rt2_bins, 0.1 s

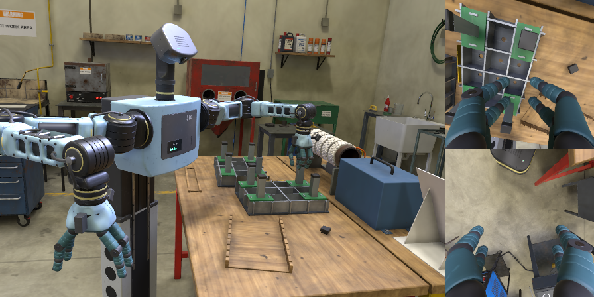R 274 -508 213, 0 0 -100, 91 41 0, 112, tips 19 -64 131, 19 64 131, -19 64 131, -19 -64 131. L 404 457 206, 0 1 -100, 79 -61 -1, 30, tips 19 23 131, 19 -23 132, -19 -23 132, -19 23 131. Base. Camera 770 -928 619, -45 86 -25, 88 48 6

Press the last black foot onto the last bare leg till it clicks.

0 128 128 128 128 128 128 0 128 128 128 128 128 128 128 128 128 128 128 128 141 118 120 128 129 122 184 128 128 128 128 128 128 128 128 128 128 128 128 128 128 128
